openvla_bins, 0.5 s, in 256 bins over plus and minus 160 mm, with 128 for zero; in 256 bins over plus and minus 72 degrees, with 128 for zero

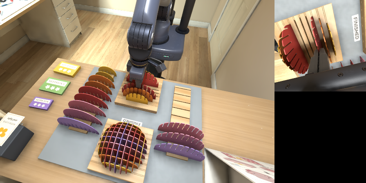R 7 -32 622, -2 60 80, -25 77 -59, 1. Base. Camera 1441, 2 -60 -80

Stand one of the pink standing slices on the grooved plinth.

128 126 124 128 128 128 37 128 128 128
